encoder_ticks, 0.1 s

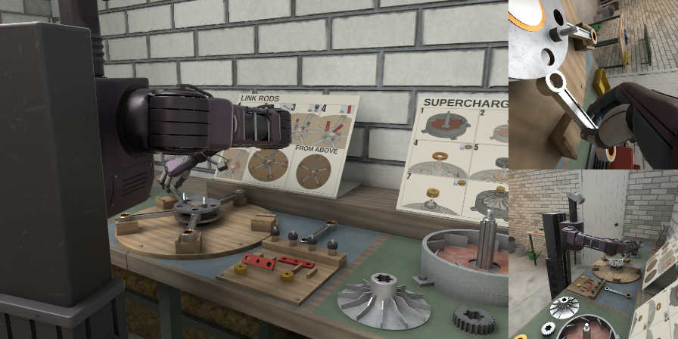R joints 82 15 -95 74 131 -56 -117, 494 119 76, 28 48 -83, -84 55 3, 10, tips 12 29 105, 20 51 105, 5 52 105, -8 36 47, -18 35 42. Torso joints 634. Base. Camera -526 -510 384, 92 34 -22, 35 -94 -1
2981,2223,972,2886,3541,1413,713,10,12,29,105,20,51,105,5,52,105,-8,36,47,-18,35,42,634,0,0,2048

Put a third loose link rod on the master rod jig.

2991,2191,956,2840,3545,1370,741,0,14,47,98,18,42,102,5,43,101,-8,36,47,-18,35,42,634,0,0,2048
